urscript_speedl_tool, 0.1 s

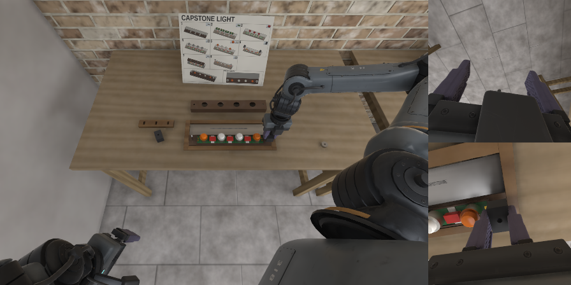R 234 676 381, 0 100 0, 100 0 0, 29. L -216 492 -47, 0 100 0, 45 0 89, 94. Base. Head -52 63. Camera 1568, 0 89 45, 100 0 0

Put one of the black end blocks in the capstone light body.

speedl(in_tool([-0.002, 0.000, 0.029, 0.00, 0.00, 0.00]), a=5) # right
rq_move(255) # right
speedl(in_tool([0.000, 0.000, 0.000, 0.00, 0.00, 0.00]), a=5) # left
rq_move(0) # left
set_base([0.000, 0.000, 0.00])
set_head([0.00, 0.00])
